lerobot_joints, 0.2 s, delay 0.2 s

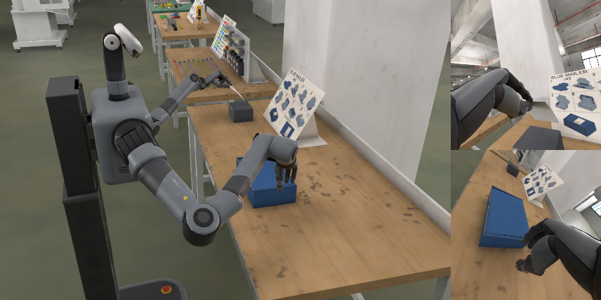R joints 25 57 -19 117 76 -71 -11, 550 -187 138, 1 4 -100, 58 82 4, 36, tips 17 20 123, 26 73 125, 6 73 124, -15 74 121. L joints 15 35 39 82 63 -34 -13, 623 669 211, 83 -7 -55, -51 -48 -71, 0, tips 16 -39 123, 24 -50 124, 6 -44 68, -13 -41 61. Torso joints 623. Base. Camera 18 -1294 907, 25 85 -46, 96 -29 -1
{"right_j1.pos": 25.2, "right_j2.pos": 57.1, "right_j3.pos": -19.1, "right_j4.pos": 117.3, "right_j5.pos": 76.0, "right_j6.pos": -71.2, "right_j7.pos": -11.3, "right_grip.pos": 38, "right_thumb_x.pos": 16.9, "right_thumb_y.pos": 20.3, "right_thumb_z.pos": 123.4, "right_index_x.pos": 25.9, "right_index_y.pos": 73.0, "right_index_z.pos": 124.8, "right_middle_x.pos": 5.6, "right_middle_y.pos": 73.3, "right_middle_z.pos": 124.1, "right_ring_x.pos": -15.0, "right_ring_y.pos": 73.8, "right_ring_z.pos": 120.8, "left_j1.pos": 14.5, "left_j2.pos": 35.5, "left_j3.pos": 39.3, "left_j4.pos": 81.7, "left_j5.pos": 62.8, "left_j6.pos": -34.3, "left_j7.pos": -13.2, "left_grip.pos": 0, "left_thumb_x.pos": 16.5, "left_thumb_y.pos": -38.5, "left_thumb_z.pos": 122.8, "left_index_x.pos": 23.7, "left_index_y.pos": -50.0, "left_index_z.pos": 124.3, "left_middle_x.pos": 5.6, "left_middle_y.pos": -43.8, "left_middle_z.pos": 68.2, "left_ring_x.pos": -13.3, "left_ring_y.pos": -41.4, "left_ring_z.pos": 60.9, "t1.pos": 622.5, "forward.pos": 0.0, "left.pos": 0.0, "turn_left.pos": 0.0}

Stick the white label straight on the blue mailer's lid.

{"right_j1.pos": 25.1, "right_j2.pos": 57.1, "right_j3.pos": -19.0, "right_j4.pos": 117.4, "right_j5.pos": 76.0, "right_j6.pos": -71.2, "right_j7.pos": -11.3, "right_grip.pos": 38, "right_thumb_x.pos": 16.5, "right_thumb_y.pos": 20.7, "right_thumb_z.pos": 123.6, "right_index_x.pos": 25.8, "right_index_y.pos": 73.2, "right_index_z.pos": 124.8, "right_middle_x.pos": 5.6, "right_middle_y.pos": 72.7, "right_middle_z.pos": 123.8, "right_ring_x.pos": -15.3, "right_ring_y.pos": 73.7, "right_ring_z.pos": 120.8, "left_j1.pos": 11.7, "left_j2.pos": 20.8, "left_j3.pos": 34.6, "left_j4.pos": 102.7, "left_j5.pos": 35.5, "left_j6.pos": -40.9, "left_j7.pos": 5.4, "left_grip.pos": 0, "left_thumb_x.pos": 18.5, "left_thumb_y.pos": -42.5, "left_thumb_z.pos": 121.8, "left_index_x.pos": 23.7, "left_index_y.pos": -46.0, "left_index_z.pos": 123.3, "left_middle_x.pos": 5.6, "left_middle_y.pos": -43.8, "left_middle_z.pos": 67.5, "left_ring_x.pos": -13.3, "left_ring_y.pos": -41.4, "left_ring_z.pos": 60.0, "t1.pos": 622.6, "forward.pos": 0.1, "left.pos": 0.0, "turn_left.pos": 0.0}
